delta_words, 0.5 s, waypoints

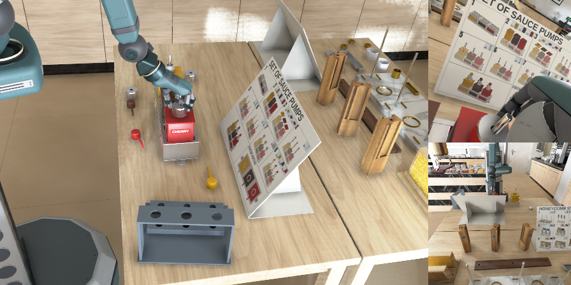R -51 755 1064, 4 98 19, 98 0 -21, 23, tips 16 20 124, 15 72 125, 7 45 63. Base. Camera 1723, 4 64 77, 100 -7 0

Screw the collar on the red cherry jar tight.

R down 2 tipnear 1 ccw 2 open 7t499494500i500506500m500500500 B500500500
